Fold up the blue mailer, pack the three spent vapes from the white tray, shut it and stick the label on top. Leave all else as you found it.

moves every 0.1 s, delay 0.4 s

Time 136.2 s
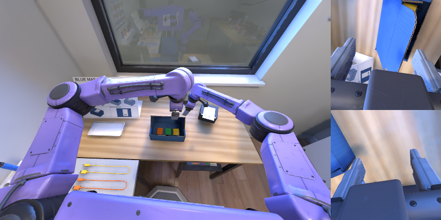C550 R535653378481597514523491597076e588581298 L512603339502594534494534406094e428562313 E505550

hold
hold
hold
R499500496e505503499 L500509501507500500500
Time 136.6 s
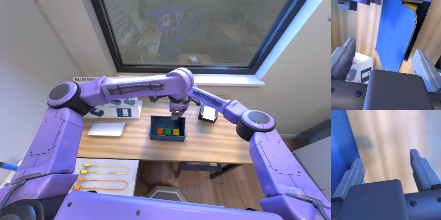C550 R525656376480598508506493600076e578583301 L512604339502594534495534406094e428562313 E505550

R498500492 L499518503514500500500
R498500491500499500500 L500526503519500499500
L500528503522500499500
L500529503522500499500e498519502
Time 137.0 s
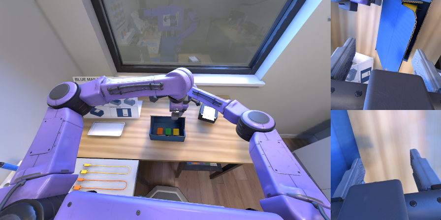C550 R525656376480598508505493600076e577583301 L512604339502594534495534406094e428562313 E505550

L500530503523500499460
L500530503522500498460
L500528503523500498460
L500519502523500498466
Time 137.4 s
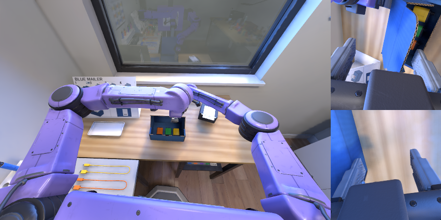C550 R524655374480598508505493600075e580583301 L512610340503586552495552415094e427565313 E505550

L500511500524500499460e509510502
L500504499524500499500e510510502
L500504497524500499500
L501504498524500499500
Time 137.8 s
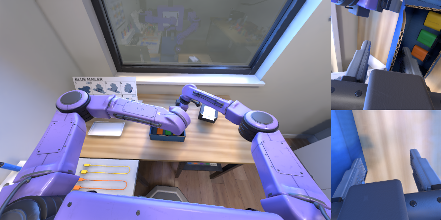C550 R524655374480598508505493600075e580583300 L512620341504571571496571429033e427571314 E505550

L501502500520500499500
L501495507507500500500
L501488515493500501540
L501485523482500501540
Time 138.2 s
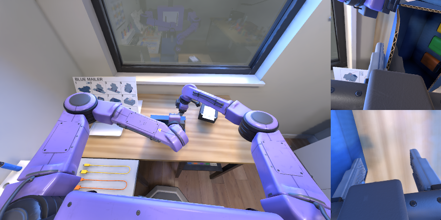C550 R524655374480598508505493600075e580583301 L512622341505551586497586449010e430574314 E505550

L501489524478500501540e485486497
L501498520478500500540e487496498
L501509514481500500539
L500519504487500500500
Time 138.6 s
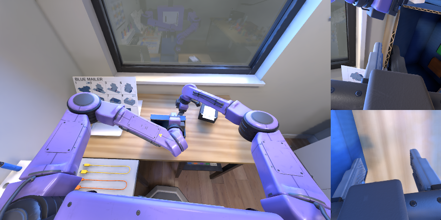C550 R524655374480598508505493600075e580583301 L512620343505545589497589455030e432574314 E505550

L499528493
L499533486e503515501
L499535486501500500500e505518500
L499537491503500500500e504519501
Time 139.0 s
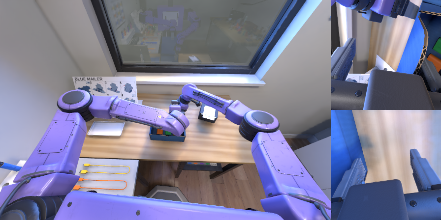C550 R524655374480598508505493600076e580583301 L513620349504564577497577436094e428571314 E505550

L499536497504500500500e507520500
L499535503504500501500e506518500
L500531507504500501500e506515500
R500500499 L500527511504500500500e506515499
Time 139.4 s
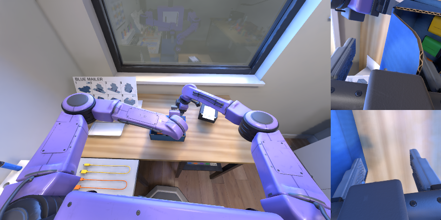C550 R524655374480598508505492600075e580584301 L513629345504567574497575434094e428575315 E505550

L500524513504500500500
L500521516504499500500
L500515514505500500500
L499496496502500500500
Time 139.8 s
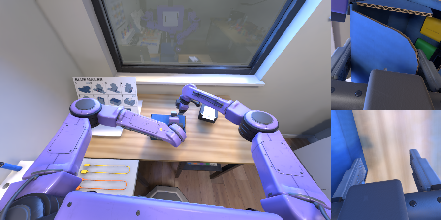C550 R524655374480598508505493600075e580583301 L513639345504564577496577436094e430580314 E505550

L498476473499500500500e495491501
L497458455493500500500e492483501
L497450448489500501500e494478501
Re500501500 L498445453485500501500e495471500
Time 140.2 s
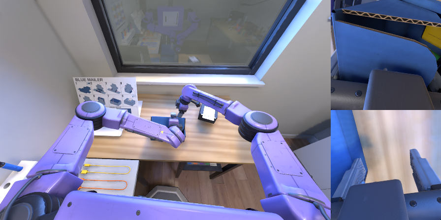C550 R524656374480598508505493600075e580584301 L513646349504560580497580440094e432584314 E505550

L499443461483500501500e496465499
L499442475481500502500e495464498
L499442488480500502500e493468497
L500445504479500502500e495472496
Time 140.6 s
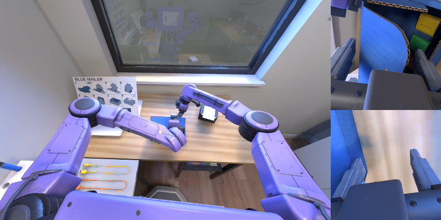C550 R524655374480598508505493600075e580583301 L512633337505566575497575434094e430580314 E505550

L501450517478500501491e496480497
L502465532477500501500e500491499
L502479540477500500500e504501501
L501492534482500500500e506507502
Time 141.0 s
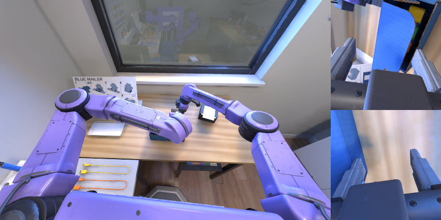C550 R524655374480598508505493600076e580584301 L512616329503579561496561421094e428569314 E505550

hold
hold
L500500501
hold
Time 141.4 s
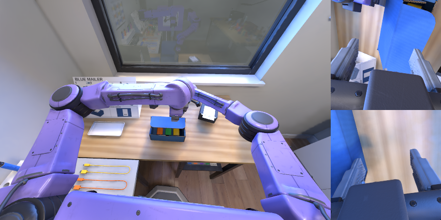C550 R524655374480598508505493600076e580584301 L512605339502592540495540408085e428565313 E505550

hold
hold
hold
hold
